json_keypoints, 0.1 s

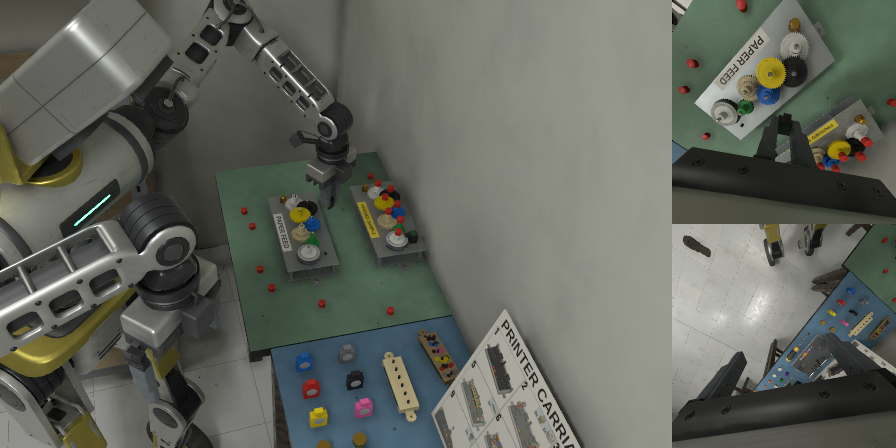R 379 -139 436, 0 0 -100, 0 100 0, 110. L 249 508 115, 0 0 -100, 22 98 0, 17. Base. Camera 733 -484 1129, -30 64 -70, 88 47 5
{"right": {"points": [379.0, -139.4, 556.5, 379.0, -204.5, 436.5, 379.0, -74.5, 436.4]}, "left": {"points": [248.7, 507.4, 235.5, 252.6, 525.6, 115.5, 244.7, 489.7, 115.4]}, "base": [0.0, 0.0, 0.000]}

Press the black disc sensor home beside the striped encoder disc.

{"right": {"points": [379.0, -139.6, 556.5, 378.9, -204.6, 436.5, 379.0, -74.6, 436.5]}, "left": {"points": [255.4, 493.2, 235.5, 255.8, 503.5, 115.5, 254.8, 483.5, 115.5]}, "base": [-0.2, 0.0, 0.000]}
